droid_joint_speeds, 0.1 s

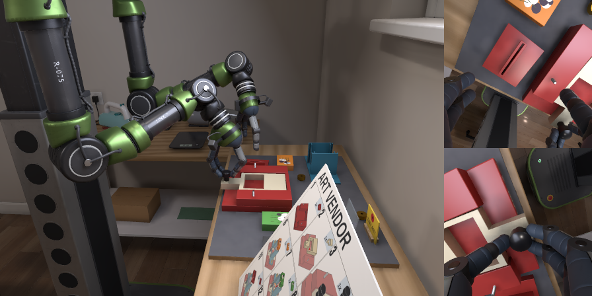R joints -47 -6 114 -35 -88 -121, 376 8 79, -1 1 -100, -96 28 1, 18, tips 0 -17 144, 12 19 146, -12 18 146. L joints 0 -6 122 36 -95 125, 432 154 125, 0 0 -100, 41 -91 0, 105, tips 0 62 145, 12 -60 147, -12 -61 146. Torso joints 730. Base. Camera 479 -817 506, -13 91 -39, 99 12 -5

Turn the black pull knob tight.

[-0.01, 0.17, -0.19, -0.15, -0.62, 0.83, 0.98, 0.000, -0.055, 0.021, 0.000, 0.050, 0.017, 0.000, 0.055, 0.017, 0.00, 0.00, 0.00, 0.00, 0.00, 0.00, 0.16, 0.000, 0.000, 0.000, 0.000, 0.000, 0.000, 0.000, 0.000, 0.000, 0.000, 0.000, 0.000, 0.00]
